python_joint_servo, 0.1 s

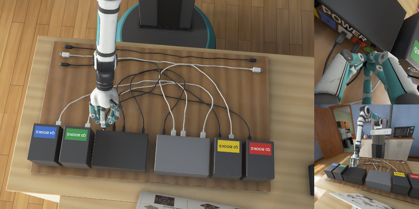R joints 20 67 92 -33 -22 121, 716 -186 70, 65 -3 -76, -22 -96 -16, 11, tips 0 -13 144, 11 -4 145, 3 8 144, -8 16 147, -13 -8 146. Torso joints 852. Base. Camera 1075 31 1412, -31 -2 -95, -7 100 0
arm.servo_j([0.350, 1.170, 1.601, -0.573, -0.375, 2.115])
arm.gripper.move(0.011)
arm.move_thumb(0.000, -0.013, 0.144)
arm.move_index(0.011, -0.004, 0.145)
arm.move_middle(0.003, 0.008, 0.144)
arm.move_ring(-0.008, 0.016, 0.147)
arm.move_little(-0.013, -0.008, 0.146)
torso.move(0.852)
base.move(0.000, 0.000, 0.000)

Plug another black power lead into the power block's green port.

arm.servo_j([0.346, 1.176, 1.585, -0.581, -0.366, 2.128])
arm.gripper.move(0.007)
arm.move_index(0.011, -0.004, 0.144)
arm.move_middle(0.003, 0.009, 0.144)
arm.move_ring(-0.008, 0.010, 0.144)
arm.move_little(-0.010, -0.003, 0.145)
